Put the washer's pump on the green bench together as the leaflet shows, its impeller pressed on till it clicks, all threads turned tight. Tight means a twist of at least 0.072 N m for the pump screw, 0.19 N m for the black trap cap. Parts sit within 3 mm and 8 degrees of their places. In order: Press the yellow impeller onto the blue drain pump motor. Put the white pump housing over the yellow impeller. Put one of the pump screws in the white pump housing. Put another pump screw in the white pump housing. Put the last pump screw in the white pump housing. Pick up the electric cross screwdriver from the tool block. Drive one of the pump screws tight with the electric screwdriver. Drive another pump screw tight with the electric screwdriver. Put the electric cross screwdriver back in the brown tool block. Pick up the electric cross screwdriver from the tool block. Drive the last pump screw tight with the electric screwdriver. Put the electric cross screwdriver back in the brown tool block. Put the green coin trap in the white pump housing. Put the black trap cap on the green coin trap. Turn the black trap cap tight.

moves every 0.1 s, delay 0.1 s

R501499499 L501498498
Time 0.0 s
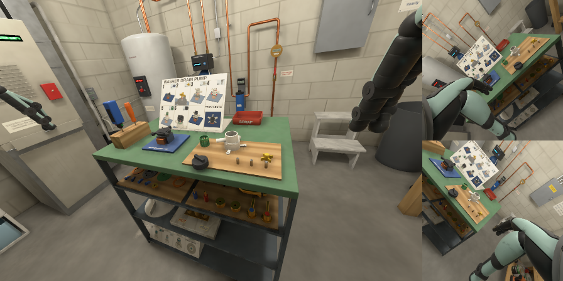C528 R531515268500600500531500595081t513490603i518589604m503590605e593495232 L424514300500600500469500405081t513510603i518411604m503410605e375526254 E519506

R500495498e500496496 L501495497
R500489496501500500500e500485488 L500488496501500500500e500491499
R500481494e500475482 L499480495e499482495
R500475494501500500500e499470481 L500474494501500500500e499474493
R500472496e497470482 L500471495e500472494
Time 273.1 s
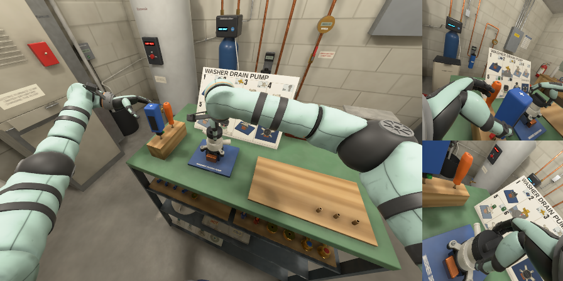C543 R505584354498600499522501597051t514506605i520570605m505569605e563542293 L438571373579543456453495412070t513502605i520420605m505419605e406566301 E510532

R501499497500552499500
R501499497499548499500
R501498497500530499500
hold
R502499498500502500500
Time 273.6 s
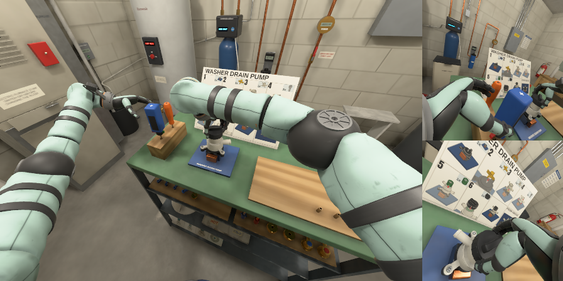C543 R505584354499600500583500556051t513506605i520570605m505569605e543538291 L439571373579543456453495412070t513502605i520420605m505419605e407566301 E510532

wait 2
Rt500510500i499495500m500497500
Rt500503500i500498500m500499500
R501498498t500499500i500501500m500501500
Rt500499500i500501500m500501500
Rt500498500i500502500m500502500
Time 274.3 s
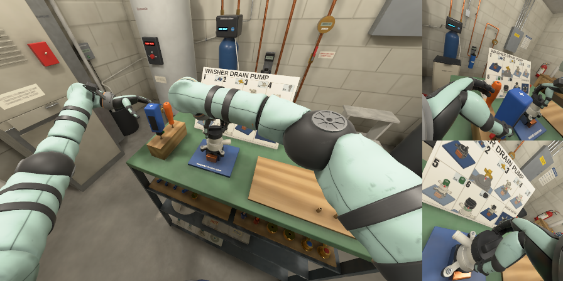C543 R505584354499600500584501555057t513502605i520572605m505571605e542538291 L439571373579543456453495412070t513502605i520420605m505419605e406566301 E510532

Rt500498500i500503500m500503500
Rt500497500i500503500m500503500
Rt500499500i500504500m500505500
Rt500501500
R501498498
R500498498500496500500
R500498498500479501500t499501500
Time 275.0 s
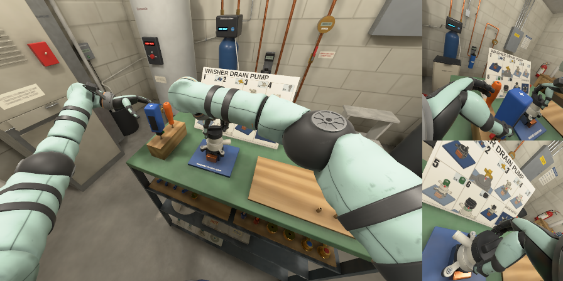C543 R504584354499600500582501557061t513502605i520576605m505576605e543538291 L439571373579543456453495412070t513502605i520420605m505419605e406566301 E510532

R501498499500460501500
R502498499501452500500
R502498498501450501500
R501498498500450501500
R501498499501450501500
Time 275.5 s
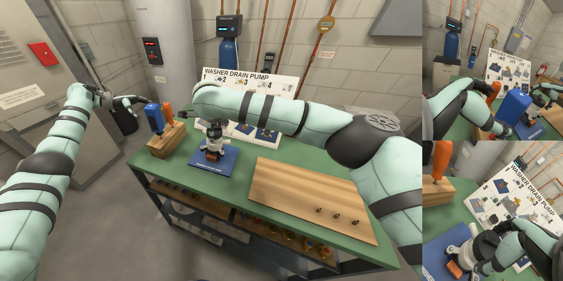C543 R504584353499600499509501600061t513503605i520576605m505576605e568544293 L438571373579543456453495412070t513502605i520420605m505419605e406566301 E510532

R501498499501450501500
R501498500501450501500
R501499500500450501500
R501499499500450501500t500502500i500498500m500498500
R501498499501450501500t500503500
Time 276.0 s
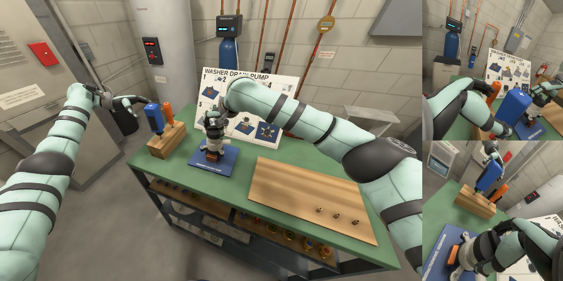C543 R504583354500600499424500564060t513503605i520576605m505576605e576555292 L438571373579543456453495412070t513502605i520420605m505419605e406566301 E510532

R501498499501453501500t500507500i500495500m500496500
R500499498501471501500t500501500i500498500m500499500
Ri500500501
R501499498500499500500i500501500
Ri500496500m500497500
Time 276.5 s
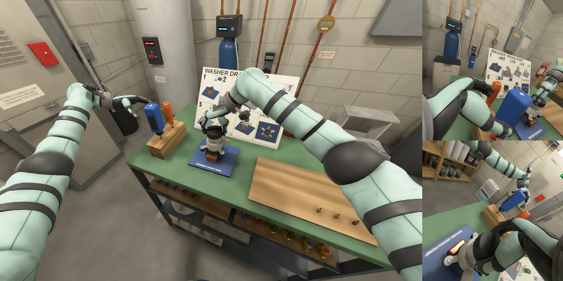C543 R504583354499600500403499525056t513505605i520574606m505574605e569556293 L438571373579543456453495412070t513502605i520420605m505419605e406566301 E510532

Ri500496500m500495501
Ri500499500m500498500
Rt500504500i500499500
R502498498t500509500i500497500m500498499
Rt500512500i500495500m500496500
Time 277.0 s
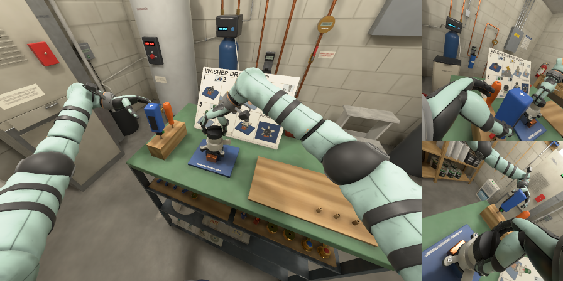C543 R504583354499600500403499525054t513506605i520572605m505572605e569556293 L438571373579543456453495412070t513502605i520420605m505419605e406566301 E510532

R501498498500504500500
R501498499500522500500t501511499i499493499m500493499
R502498499500540499500i499493500
R502498498500548500500i499494500
R502498498500549500500
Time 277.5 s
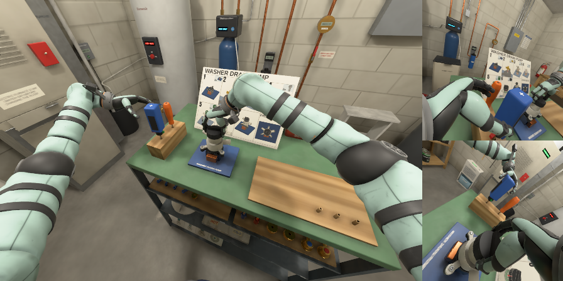C543 R504584354499600500428500569052t513507604i520572605m505572605e577554292 L438571373579543456453495412070t513502605i520420605m505419605e406566301 E510532

R502498499499550500500
R501498499499550500500
R501498498500550500500
R502498498500550499500
R502498498499550499500
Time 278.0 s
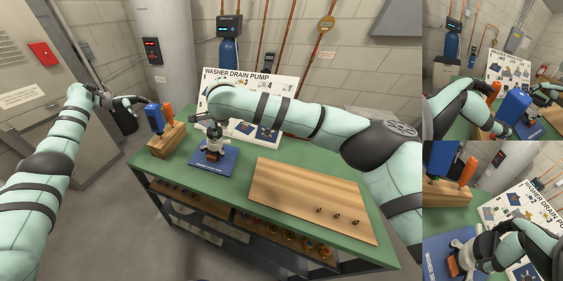C543 R504584354498600499515501599052t514507604i520572605m506572605e567542293 L439571373579543456453495412070t513502605i520420605m505419605e406566301 E510532

R502497498499550499500
R502498498500550499500
R502497497500546499500
R501497497500528500500t498511500m500496500
R501497497500509500500
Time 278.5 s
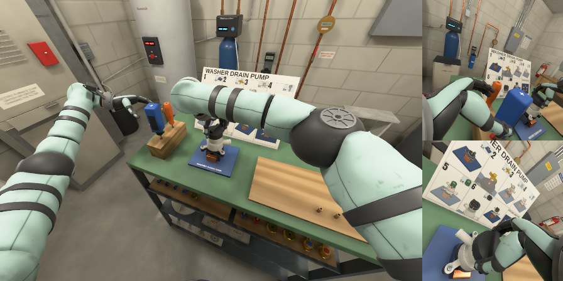C543 R504584354499600500583501556052t514506604i520571605m506571605e543537290 L439571373579543456453495412070t513502605i520420605m505419605e407566301 E510532

hold
R502497497501500500500
hold
hold
Rt500509500i499496500
R502498497t500503500i500499500m500499500
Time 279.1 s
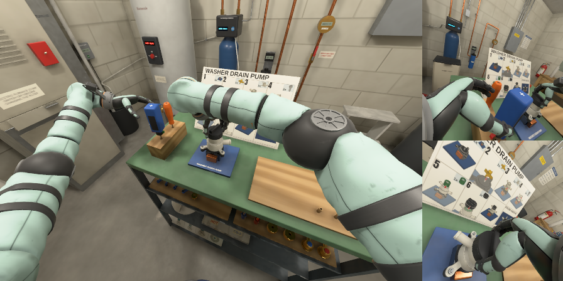C543 R504584353499600500584501555053t514506605i520571606m506571605e542537290 L439571372579543456453495412070t513502605i520420605m505419605e406566300 E510532

Rt500499500i500501500m500501500
Rt500499500i500501500m500502500
Rt499498500i500502500m500502500
Rt499498500i500503500m500503500
Rt500498500
Rt500499500i500503500m500503500
hold
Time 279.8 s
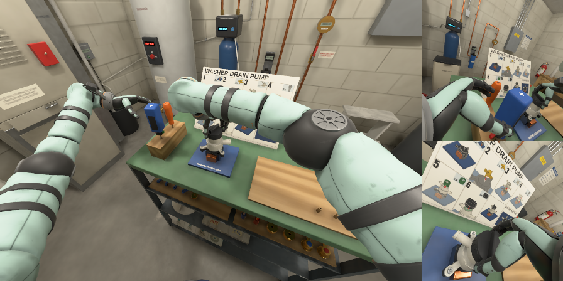C543 R504584354499600500584501555061t513503605i521576606m506576605e542537291 L439571373579543456453495412070t513502605i520420605m505419605e406566301 E510532

R501499498i499501500
R501499498500496500500m499500500
R501499498500479500500t499500500
R502499499500461500500
R502498499500452501500
R502498498500450501500
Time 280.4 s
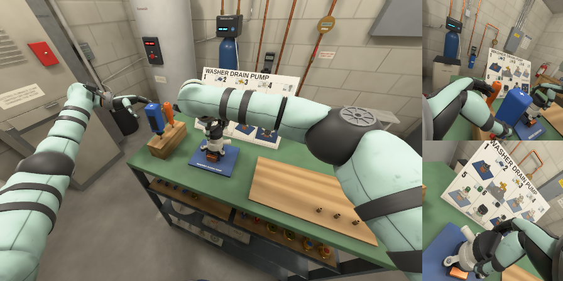C543 R504584354499600499546501589061t513502605i520576606m505576605e558539293 L439571373579543456453495412070t513502605i520420605m505419605e406566301 E510532

R501498498501450501500
R500498499501451501500
R500498499500451501500
R501499499500450501500
R502499499501450501500
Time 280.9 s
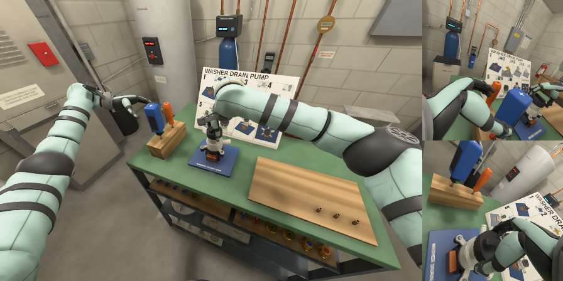C543 R504584353500600499454501589061t512502605i520576606m505576605e576551292 L438571373579543456453495412070t513502605i520420605m505419605e406566301 E510532

R502498499501451501500t500501500i500498500m500498500
R501498499500451501500i500499500m500499500
R500499499500454501500t500506500i500498500m500497500
R499499499501471501500t500502500m500499500
R500498498501490501500t500502500m500498500
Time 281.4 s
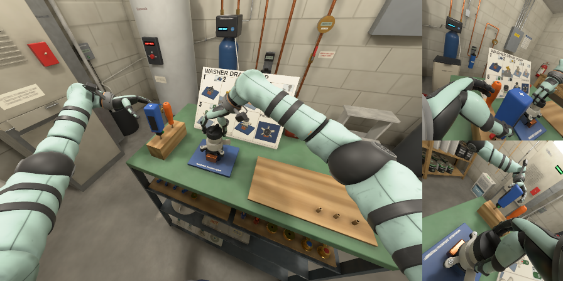C543 R504584354499600500404499527057t513505605i520574606m505574605e570556292 L438571373579543456453495412070t513502605i520420605m505419605e406566301 E510532

Rt500506500i500497500m500496500
Ri500497500
R501499499t500509500i500496500m500495499
R501499499500504500500
R501499499499522499500t500511499i500495500m500494499
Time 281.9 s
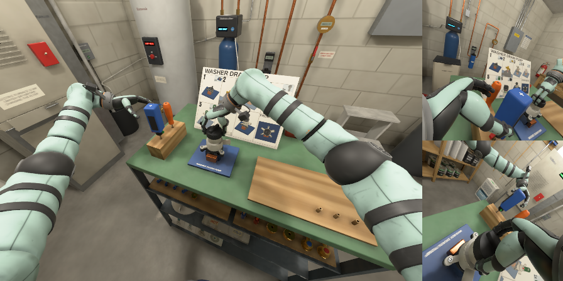C543 R504584354498600500404499528053t513506605i520572605m505572605e570556293 L438571373579543456453495412070t513502605i520420605m505419605e406566301 E510532

R502498499499540499500
R502498498500547500500
R502498499500549500500i499495500m500494500
R501498499500550500500
R501498499500550500500
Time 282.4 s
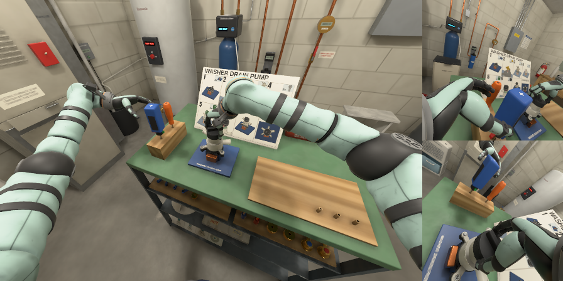C543 R504584354499600500460500592052t513507605i520572605m506572605e576548292 L438571373579543456453495412070t513502605i520420605m505419605e406566301 E510532

R502498498499549500500
R502498498499550500500
R502498498500550500500
R502498498500549500500
R502498498499549500500
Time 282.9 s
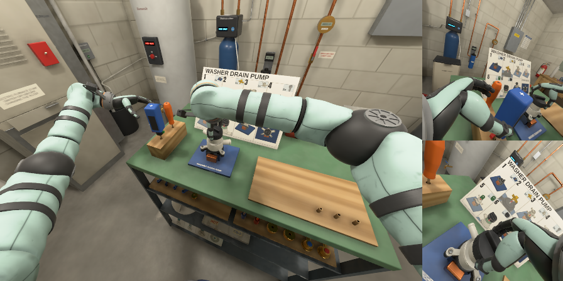C543 R504584354499600500552501586052t514507605i520572606m506571605e557538293 L439571373579543456453495412070t513502605i520420605m505419605e406566301 E510532

R502498498500546500500
R502497497500529499500
R502497497
hold
hold
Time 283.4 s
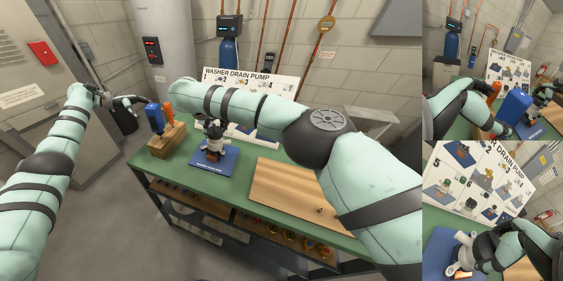C543 R504584353499600499584501555052t514506604i520571606m506571605e542537290 L439571373579543456453495412070t513502605i520420605m505419605e406566300 E510532

Rt499508500i500497500m500496499
Rt500503500i500499500m500499500
R502498497t500499500i500501500m500501500
Rt500499500i500502500m500502500
R501498498t499498500i500502500m500502500
Rt499498500i500503500m500503500
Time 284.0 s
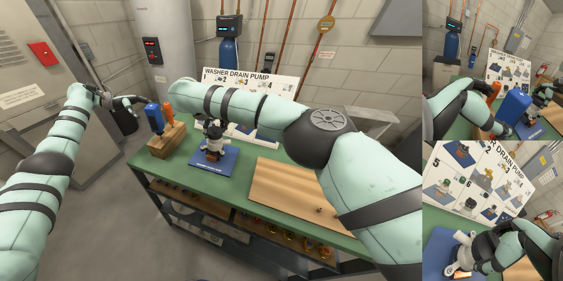C543 R504584354499600500584501555056t514504604i521573606m506572605e542537290 L439571373579543456453495412070t513502605i520420605m505419605e406566301 E510532

R501499498t500497500m500503500
Rt500499500m500503500
Rt499500500
Ri499501500
R501499498500497500500
R501499498501480501500
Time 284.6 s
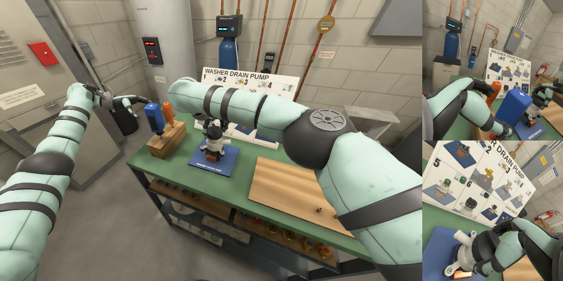C543 R504584354499600499583501556061t513502604i520575606m506576605e542537291 L439571373579543456453495412070t513502605i520420605m505419605e406566301 E510532

R501499498501461501500
R502498498500452501500
R502498499500451501500
R501498499501451500500
R500498499501451500500
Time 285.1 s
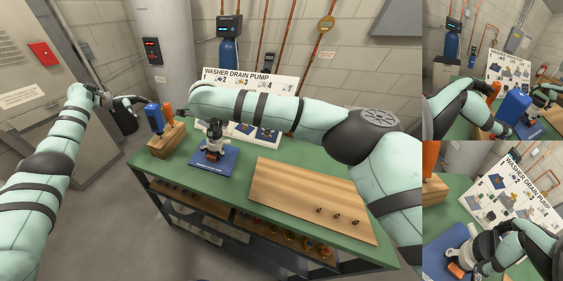C543 R504584354499600499521501598061t513502604i520576606m506576605e567543293 L439571373579543456453495412070t513502605i520420605m505419605e406566301 E510532

R500499499500451501500
R501499499500451501500
R502498499501451501500
R502498499501451501500t500503500i500498500m500498500
R501499499500452501500t500504500i500499500
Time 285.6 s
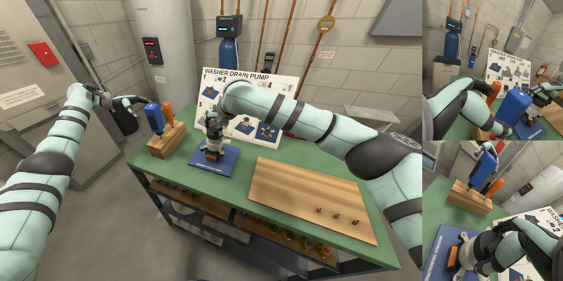C543 R504584354500600500433500574061t513502604i520576606m506576605e577553292 L438571373579543456453495412070t513502605i520420605m505419605e406566301 E510532

R500499499500455501500t500508500i500497500m500496500
R500499498500472502500t500501500i501500500m500499500
R500499498500490501500i500499500
Rt499499500
R501498498i500498500m500497500
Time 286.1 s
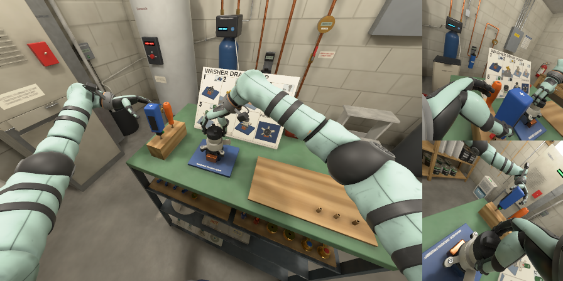C543 R504584354499600499404499530056t514505604i520574606m506574605e571556292 L438571373579543456453495412070t513502605i520420605m505419605e406566301 E510532

Ri500496500m500495500
hold
Ri500496500m499500500
Rt500504500i500500499m500499500
Rt500509500i500499500m500497499
Rt500513500i500496500m500494499
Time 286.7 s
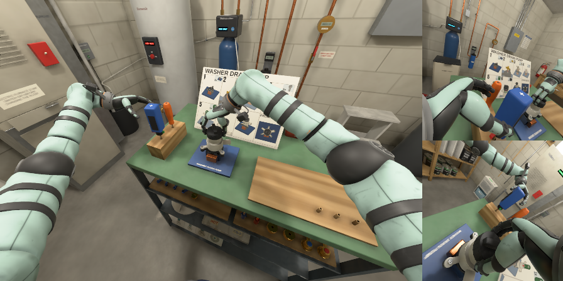C543 R504584354499600499405499530054t513505605i520571605m505572606e571556292 L439571373579543456453495412070t513502605i520420605m505419605e406566301 E510532

Rt500511500
R501498499500504500500t500511499i499494500m500493499
R501498499500521500500
R502498499500539500500
R502498498500547500500
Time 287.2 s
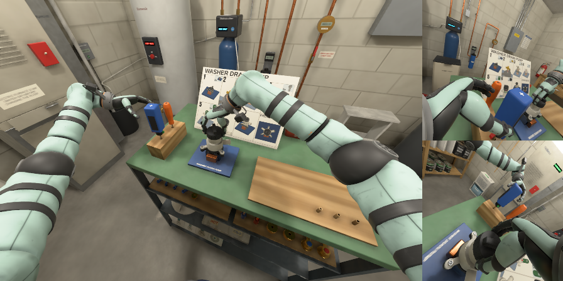C543 R504584354499600499414500551052t513507605i520571605m506571605e576554292 L438571373579543456453495412070t513502605i520420605m505419605e406566301 E510532

R502498498500549500500
R502498499500549500500
R502498498500549500500
R502498498499549500500
R502498498499549500500
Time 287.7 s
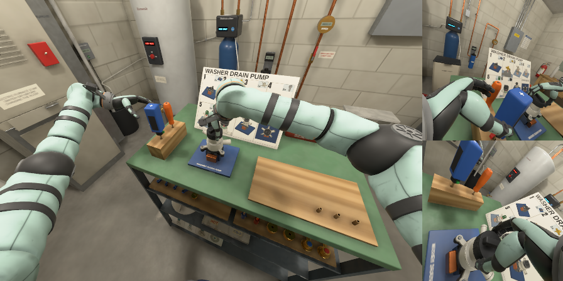C543 R504584354498600499489500599052t514508604i520572605m506572605e571543293 L439571373579543456453495412070t513502605i520420605m505419605e406566301 E510532

R502498498500549499500
R502498498500548499500
R502498498499548499500
R502497497499545499500t497511500
R502497497500528500500
